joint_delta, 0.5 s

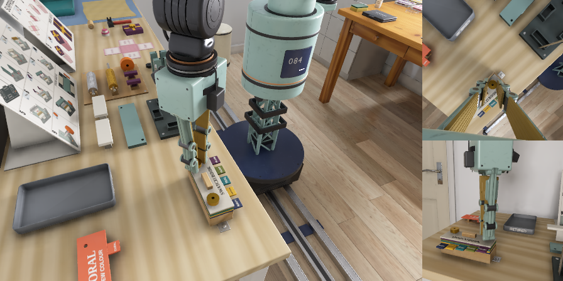R joints 49 45 110 0 25 95, 507 -557 84, 0 0 -100, -58 81 0, 25. Torso joints 157. Camera 933 -697 552, -68 28 -68, 38 93 1

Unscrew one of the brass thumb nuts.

R501500499502502019491
